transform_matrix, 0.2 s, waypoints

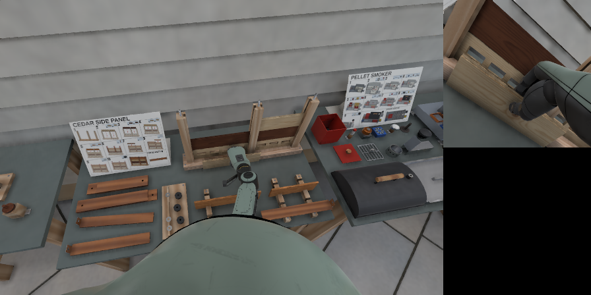R 701 71 752, 44 17 -88, 81 35 47, 5, tips 20 42 148, 27 67 150, 5 67 149, -17 67 146. Base. Head 10 55. Camera 101 13 1695, 57 11 -82, 18 -98 0
matrix: -0.384 0.812 0.439 0.701 0.923 0.347 0.165 0.071 -0.018 0.469 -0.883 0.752; gripper: 0.005; thumb: 0.020 0.042 0.148; index: 0.027 0.067 0.150; middle: 0.005 0.067 0.149; ring: -0.017 0.067 0.146
base: 0.000 0.000 0.000
head: 0.182 0.953

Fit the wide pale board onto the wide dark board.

matrix: -0.382 0.812 0.441 0.698 0.924 0.345 0.165 0.069 -0.018 0.470 -0.882 0.754; gripper: 0.000; thumb: 0.021 0.052 0.145; index: 0.027 0.061 0.148; middle: 0.005 0.066 0.149; ring: -0.016 0.065 0.145
head: 0.185 0.953
